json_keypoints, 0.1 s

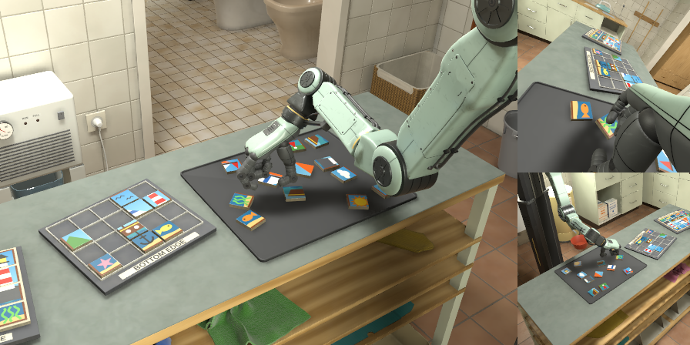R 539 -159 46, -14 13 -98, 68 73 0, 30, tips 22 22 129, 22 90 130, 8 52 89, -13 48 79. Base. Camera -22 860 891, 41 -71 -57, -85 -52 4
{"arm": {"points": [555.0, -174.8, 164.2, 521.8, -177.1, 46.2, 555.8, -140.7, 46.5], "thumb": [21.6, 22.3, 128.6], "index": [22.1, 90.1, 130.0], "middle": [8.1, 52.4, 89.1], "ring": [-13.4, 48.3, 79.4]}, "base": [0.0, 0.0, 0.000]}

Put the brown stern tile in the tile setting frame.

{"arm": {"points": [531.8, -216.4, 154.0, 495.1, -214.5, 37.0, 532.0, -180.5, 36.8], "thumb": [22.0, 22.3, 128.5], "index": [22.1, 90.2, 129.9], "middle": [8.2, 52.2, 89.1], "ring": [-13.4, 48.3, 79.5]}}
